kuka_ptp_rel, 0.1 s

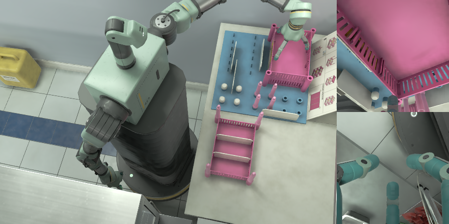R joints -26 11 -8 38 -141 18 118, -71 -290 479, -3 7 -100, 89 46 0, 40, tips 0 -28 147, 24 14 147, -24 14 147. L joints 86 70 -97 74 -117 95 -8, 470 559 1026, 0 -1 -100, 96 28 0, 142, tips 0 86 144, 74 -43 144, -74 -43 145. Torso joints 502. Base. Camera 525 -447 2428, -25 31 -92, 88 47 -8

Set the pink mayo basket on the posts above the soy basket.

R: PTP_REL {A1 -0.01, A2 -0.01, A3 0.04, A4 0.04, A5 -0.10, A6 0.03, A7 0.05}
R: GRIP(40.1)
L: PTP_REL {A1 -1.48, A2 -0.39, A3 0.20, A4 -0.61, A5 0.61, A6 -1.65, A7 0.49}
